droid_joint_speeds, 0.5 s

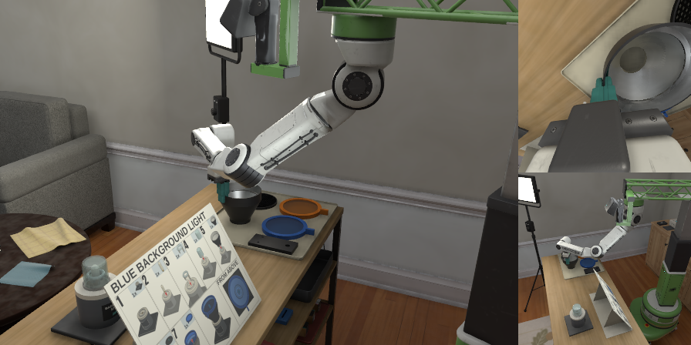R joints -30 46 62 67 -39 -92 -17, 871 -66 910, 0 0 -100, -13 -99 0, 4. Torso joints 596. Base. Camera -285 984 1608, 64 -68 -36, -72 -69 1

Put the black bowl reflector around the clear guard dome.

[-0.03, 0.06, -0.04, 0.17, -0.05, -0.19, -0.06, 1.00, 0.000, 0.000, 0.000, 0.000]
